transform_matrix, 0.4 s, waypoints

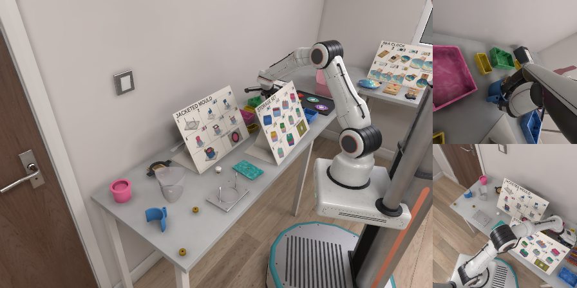R 432 -574 55, -26 -3 -96, 12 -99 0, 7, tips 21 52 177, 34 80 178, 9 80 178, -14 57 94, -31 55 85. Base. Camera 381 1045 879, 19 -81 -56, -97 -23 1
matrix: 0.958 0.116 -0.261 0.432 0.113 -0.993 -0.026 -0.574 -0.263 -0.004 -0.965 0.055; gripper: 0.007; thumb: 0.021 0.052 0.177; index: 0.034 0.080 0.178; middle: 0.009 0.080 0.178; ring: -0.014 0.057 0.094; little: -0.031 0.055 0.085
base: 0.000 0.000 0.000

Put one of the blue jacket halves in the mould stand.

matrix: 0.958 0.116 -0.262 0.432 0.113 -0.993 -0.026 -0.574 -0.263 -0.005 -0.965 0.055; gripper: 0.000; thumb: 0.023 0.072 0.169; index: 0.032 0.069 0.175; middle: 0.008 0.071 0.174; ring: -0.014 0.058 0.090; little: -0.030 0.056 0.082
